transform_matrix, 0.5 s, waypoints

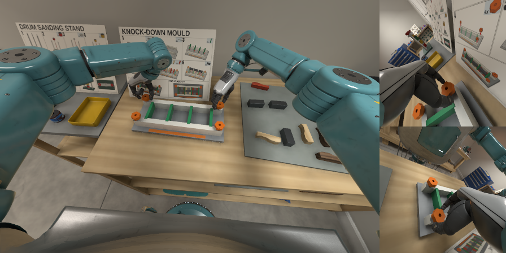R 558 -94 899, 0 1 -100, -69 72 1, 24, tips 15 19 124, 15 74 125, 7 43 74. L 579 237 900, -1 1 -100, -2 -100 -1, 24, tips 14 -19 124, 15 -74 125, 6 -43 73. Base. Camera 164 5 1290, 57 4 -82, 7 -100 0
right matrix: -0.719 -0.695 -0.005 0.558 -0.695 0.719 0.007 -0.094 -0.001 0.008 -1.000 0.899; gripper: 0.024; thumb: 0.015 0.019 0.124; index: 0.015 0.074 0.125; middle: 0.007 0.043 0.074
left matrix: 1.000 -0.021 -0.008 0.579 -0.021 -1.000 0.013 0.237 -0.008 -0.013 -1.000 0.900; gripper: 0.024; thumb: 0.014 -0.019 0.124; index: 0.015 -0.074 0.125; middle: 0.006 -0.043 0.073
base: 0.000 0.000 0.000

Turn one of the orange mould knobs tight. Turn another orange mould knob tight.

right matrix: -0.730 -0.683 -0.002 0.560 -0.683 0.730 -0.005 -0.095 0.005 -0.002 -1.000 0.898; gripper: 0.018; thumb: 0.015 0.024 0.124; index: 0.015 0.069 0.125; middle: 0.006 0.044 0.074
left matrix: 0.999 -0.042 0.001 0.582 -0.042 -0.999 -0.003 0.236 0.001 0.003 -1.000 0.899; gripper: 0.017; thumb: 0.015 -0.024 0.124; index: 0.015 -0.069 0.125; middle: 0.006 -0.043 0.074
